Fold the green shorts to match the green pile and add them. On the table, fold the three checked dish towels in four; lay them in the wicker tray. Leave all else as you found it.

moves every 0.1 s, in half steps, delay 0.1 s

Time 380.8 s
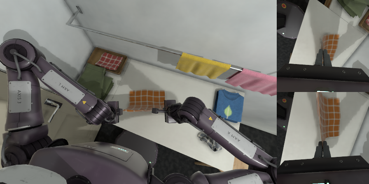C571 R523682283485596525500475597002e589612219 L458681284510596525500475597002e404577307

L497488500503500500500
R497496497
R497498497
R497498497503500500500
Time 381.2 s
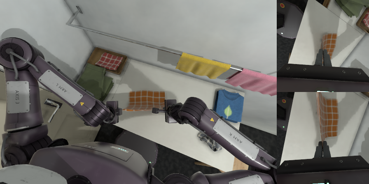C571 R523681283485596525501474597002e589612219 L458680284510596527500473596002e404575307

L498500496
hold
hold
hold
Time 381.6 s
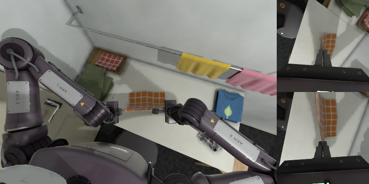C571 R523680283485595527500473596002e589611218 L458680284510596527500473596002e404575307

hold
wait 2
R506508490497500500500 L505506491497502500500
R514520478496502499500 L513516482
R519530472494502500500 L518526479494502500500
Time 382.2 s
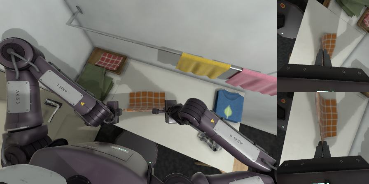C571 R523681282485595526500474597002e589611217 L458680283510596526501474597002e405576307

R521538470492502501500 L518534479493504499500
R514542478492504501500 L513538485491504498500
R506546487493504499500 L505542491492502501500e503530508
R500550497493502499500 L498550499492500501500e495532509
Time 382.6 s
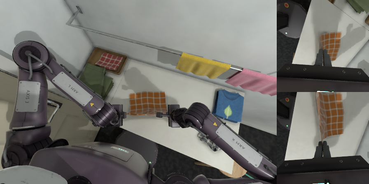C571 R528690277485597521503480598002e590611212 L463688279511597521503479598002e410582309

R499552502492500501500 L497554500490500499500e488538508
R498544506490500499500 L498544506490500499500
R498532511492500501500 L498532514493500499500
R499520526493500499500 L498524527493500499500
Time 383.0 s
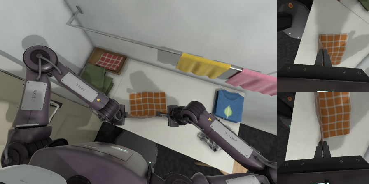C571 R528701277485598514503486599002e589616216 L463699280510599514503486599002e408589310

R498514538493500499500 L499518541493500499500
R499512550493500499500 L499514552492500501500
R501512554493500499500 L500514555492500501500
R501514551494500500500e481512552 L499516552493500499500
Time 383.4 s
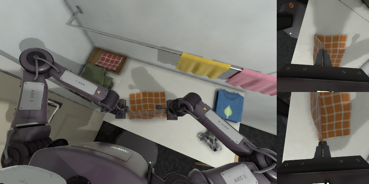C571 R528705286485599508503492600002e586621226 L463703289510599508503492600002e401592310

R500516545494500500500 L499518547496500499500
R500518543496500499500 L499522544497500500500e482528500
R498522538496500499500 L499524544497500500500
R498526538 L499526541496500499500
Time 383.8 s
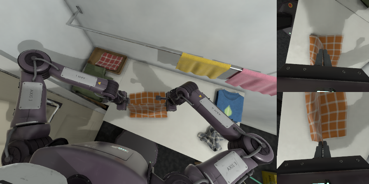C571 R529709297485599504503497600002e582624236 L463708300510599504503496600002e397595310

R500526540497500500500 L500528543497500500500
R500528537e483508522 L500530540497500500500e506528502
R501528535497500500500e471508539 L500532537497500500500e500538500
R501530533496500499500 L499534534497500500500
